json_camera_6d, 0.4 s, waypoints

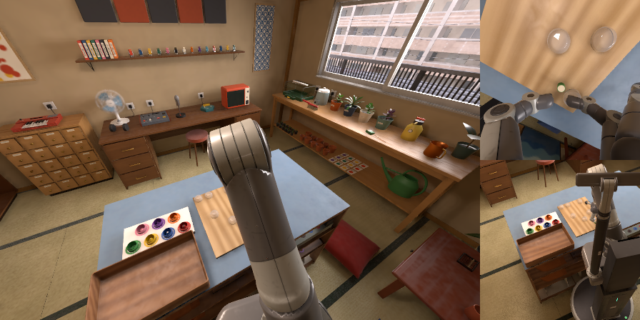R 47 307 866, 1 78 62, 51 -54 67, 20, tips 0 -23 158, 30 125 157, 0 21 160, -30 124 157. Base. Camera 854, 0 -79 -61
{"arm": {"position": [0.047, 0.307, 0.866], "rotation": [-0.860, -0.311, 0.404, 0.510, -0.536, 0.673], "gripper": 0.020, "thumb": [0.000, -0.023, 0.158], "index": [0.030, 0.125, 0.157], "middle": [0.000, 0.021, 0.160], "ring": [-0.030, 0.124, 0.157]}, "base": [0.000, 0.000, 0.000]}

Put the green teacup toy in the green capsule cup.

{"arm": {"position": [0.052, 0.341, 0.896], "rotation": [-0.863, -0.309, 0.401, 0.506, -0.538, 0.674], "gripper": 0.020, "thumb": [0.000, -0.023, 0.158], "index": [0.030, 0.125, 0.157], "middle": [0.000, 0.021, 0.160], "ring": [-0.030, 0.124, 0.158]}, "base": [0.000, 0.000, 0.000]}
